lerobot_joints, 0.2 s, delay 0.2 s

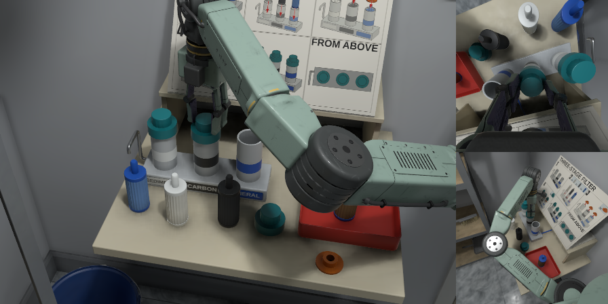R joints -50 108 73 86 72 107 55, 745 38 169, 0 0 -100, 99 -11 0, 47. Torso joints 557. Base. Camera 398 799 791, 28 -71 -65, -93 -38 1
{"j1.pos": -50.3, "j2.pos": 108.2, "j3.pos": 73.0, "j4.pos": 86.4, "j5.pos": 72.1, "j6.pos": 107.3, "j7.pos": 54.6, "grip.pos": 39, "t1.pos": 557.5, "forward.pos": 0.0, "left.pos": 0.0, "turn_left.pos": 0.0}

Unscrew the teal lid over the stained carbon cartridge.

{"j1.pos": -50.6, "j2.pos": 108.7, "j3.pos": 73.4, "j4.pos": 86.5, "j5.pos": 71.6, "j6.pos": 106.8, "j7.pos": 106.4, "grip.pos": 39, "t1.pos": 556.8, "forward.pos": -0.1, "left.pos": 0.0, "turn_left.pos": 0.0}
